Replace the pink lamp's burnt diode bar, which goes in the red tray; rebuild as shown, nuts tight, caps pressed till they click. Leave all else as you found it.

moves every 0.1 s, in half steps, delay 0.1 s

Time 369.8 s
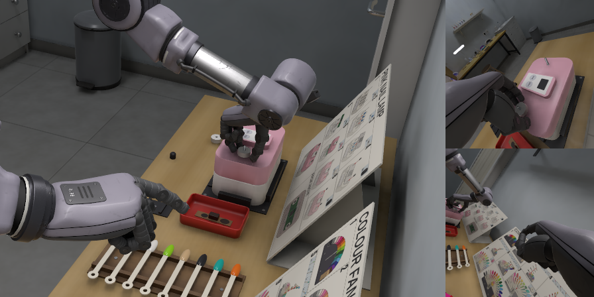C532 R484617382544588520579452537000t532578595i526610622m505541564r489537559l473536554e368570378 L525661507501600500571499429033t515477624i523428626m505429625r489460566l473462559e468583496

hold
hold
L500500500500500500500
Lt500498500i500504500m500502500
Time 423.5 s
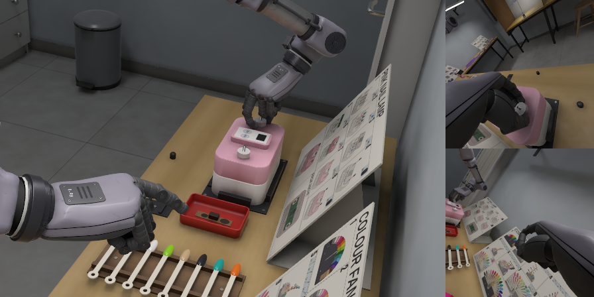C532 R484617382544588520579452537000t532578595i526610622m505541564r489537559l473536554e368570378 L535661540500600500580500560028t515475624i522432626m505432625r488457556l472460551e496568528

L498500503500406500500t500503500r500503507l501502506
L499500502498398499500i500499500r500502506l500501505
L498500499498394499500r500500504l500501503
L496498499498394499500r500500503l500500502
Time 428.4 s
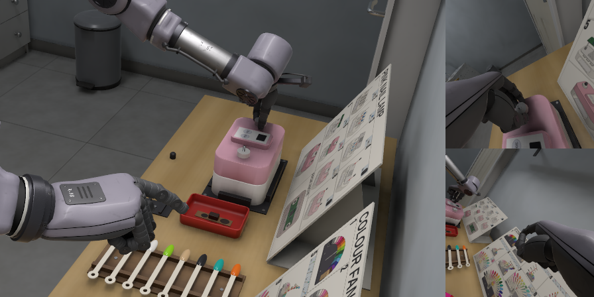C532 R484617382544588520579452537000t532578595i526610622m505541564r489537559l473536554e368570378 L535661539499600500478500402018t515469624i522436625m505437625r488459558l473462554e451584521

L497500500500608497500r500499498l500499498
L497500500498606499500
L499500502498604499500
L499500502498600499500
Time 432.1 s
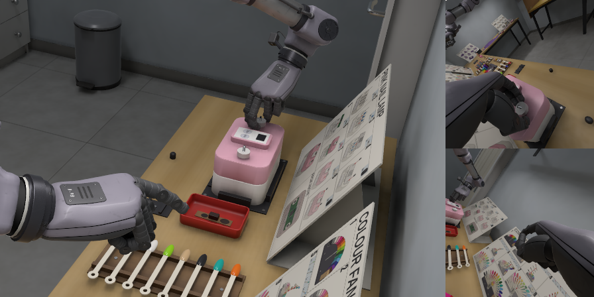C532 R484617382544588520579452537000t532578595i526610622m505541564r489537559l473536554e368569378 L535661540500600501544499590034t515478624i523428626m505429625r489459561l473462556e488569537

L496500499498394499500r500501505l500501504
L497500498497394498500r500500504
L498500499497394498500
L498498499498394499500r500500501
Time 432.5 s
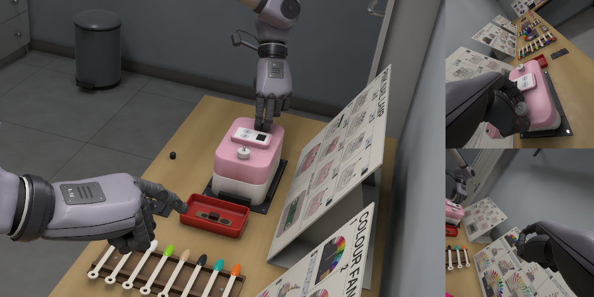C532 R484617382544588520579452537000t532578595i526610622m505541564r489537559l473536554e368569378 L535661540499600501467499595034t515478624i523428626m505429625r489460565l473463559e466569553

L498500499498398499500r500500501
L497500498500406497500
L500500497500414497500
L500500497501420496500
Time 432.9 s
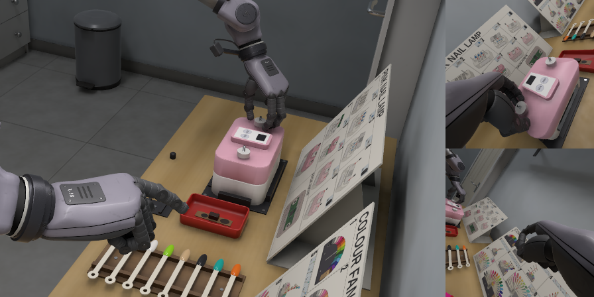C532 R484617382544588520579452537000t532578595i526610622m505541564r489537559l473536554e368570378 L534661540498600500415499552034t515478624i523428626m505429625r489460566l473463559e448569556

L501500498501424496500
L501500496500424497500
L501500496501424498500
L501500496504424498500
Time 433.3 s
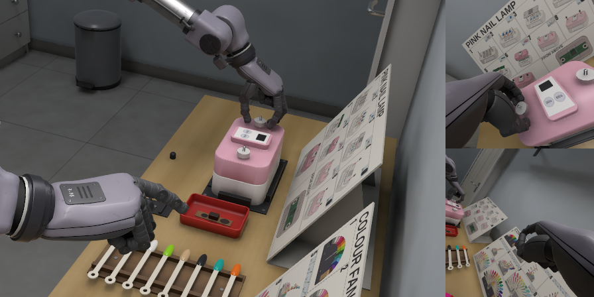C532 R484617382544588520579452537000t532578595i526610622m505541564r489537559l473536554e368570378 L534661539499600499400499499034t515478624i523428626m505429625r489460566l473463559e439575546

L502500497504414498500
L502502497501402498500
L504500498501396498500
L503500500503396500500
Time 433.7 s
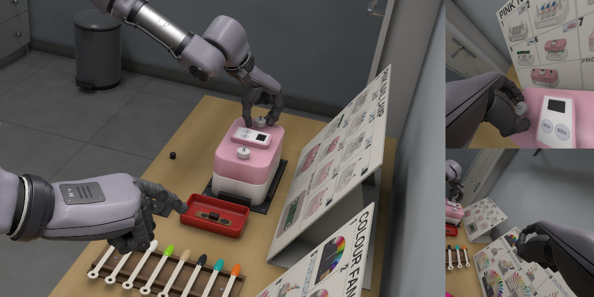C532 R484617382544588520579452537000t532578595i526610622m505541564r489537559l473536554e368570378 L535661539500600498426499433034t515478624i523428626m505429625r489460566l473463559e439581532

L503498500504392501500
L503498500503392502500
L503498500502392501500
L503500500502394501500
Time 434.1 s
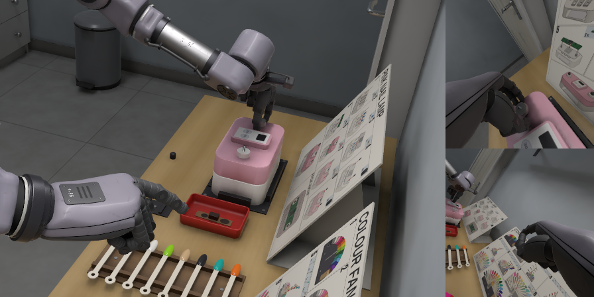C532 R484617382544588520579452537000t532578595i526610622m505541564r489537559l473536554e368570378 L535661539501600499488499401034t515478624i523428626m505429625r489460566l473463559e454585519

L501500498502394504500
L503498500502396504500
L502498501500396503500
L499498502500406503500
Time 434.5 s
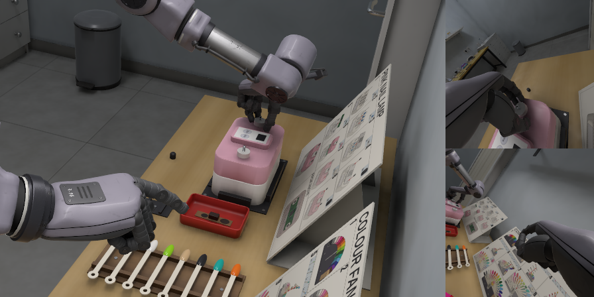C532 R484617382544588520579452537000t532578595i526610622m505541564r489537559l473536554e368570378 L535661539501600500568499427034t515478624i523429625m505429625r489460566l473463559e475581514

L499498502500426503500
L500498500500448503500
L500498500499474502500
L500498500499492502500
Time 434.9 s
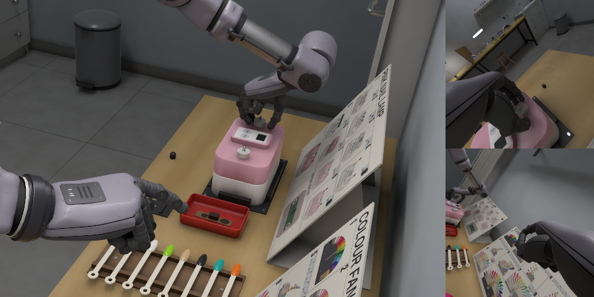C532 R484617382544588520579452537000t532578595i526610622m505541564r489537559l473536554e368570378 L535661540501600500588499452034t515478624i523429625m505429625r489460566l473463559e485577515

hold
hold
Li500502500m500501500
Lt500496500i500505500m500505500
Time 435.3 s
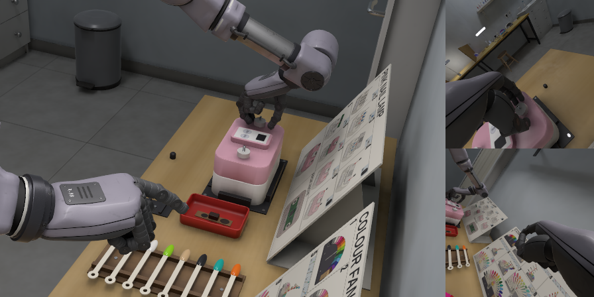C532 R484617382544588520579452537000t532578595i526610622m505541564r489537559l473536554e368570378 L535661540500600500588500452033t515478624i523430625m505430625r489460566l473463559e486577515

Lt500493500i499505500
L501500498500502500500t500490501i499506500m500505500
Lt500497501i499506500m500505500
L500500500500504500500t500501500i500502500m500502500
